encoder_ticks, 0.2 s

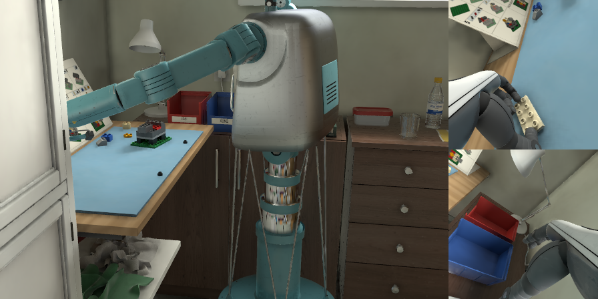R joints -9 59 66 131 82 -109 13, 300 -468 284, 0 0 -100, 100 0 0, 96, tips 15 -12 123, 21 106 124, 4 106 125. L joints 58 68 -70 48 129 -56 -78, 476 561 13, 0 0 -100, -79 61 0, 33, tips 15 -14 109, 15 -80 109, 6 -44 74. Torso joints 333. Base. Camera -590 1696 557, 41 -86 -29, -90 -43 0
1945,2723,2793,3534,2977,812,2192,96,15,-12,123,21,106,124,4,106,125,2711,2824,1251,2598,3518,1412,1155,33,15,-14,109,15,-80,109,6,-44,74,333,0,0,2048

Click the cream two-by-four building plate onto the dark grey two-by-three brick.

1945,2723,2793,3535,2977,812,2193,96,15,-12,123,21,106,124,4,106,125,2710,2820,1251,2591,3518,1412,1152,27,16,-19,106,16,-75,107,6,-44,74,333,0,0,2048
